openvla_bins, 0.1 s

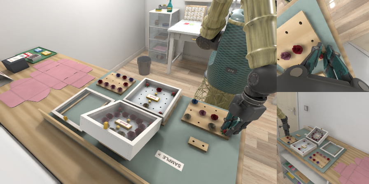R 363 143 560, -4 78 63, 21 62 -76, 16. Base. Camera 528, -4 -77 -64

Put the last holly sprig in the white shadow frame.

128 128 128 128 128 128 30 128 128 128
